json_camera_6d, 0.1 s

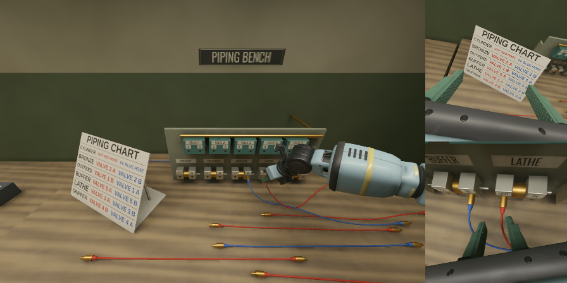R 241 162 611, -15 52 84, 95 -15 27, 34. L -516 38 239, 9 7 99, 99 6 -9, 110. Base. Camera 1403, 0 -87 -49
{"right": {"position": [0.241, 0.162, 0.611], "rotation": [-0.265, -0.840, 0.473, 0.952, -0.150, 0.267], "gripper": 0.034}, "left": {"position": [-0.516, 0.038, 0.239], "rotation": [0.062, -0.996, 0.060, 0.994, 0.057, -0.091], "gripper": 0.110}, "base": [0.000, 0.000, 0.000]}

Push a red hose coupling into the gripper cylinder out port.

{"right": {"position": [0.239, 0.169, 0.601], "rotation": [-0.390, -0.816, 0.427, 0.892, -0.219, 0.396], "gripper": 0.034}, "left": {"position": [-0.516, 0.038, 0.239], "rotation": [0.062, -0.996, 0.060, 0.994, 0.057, -0.091], "gripper": 0.110}, "base": [0.000, 0.000, 0.000]}
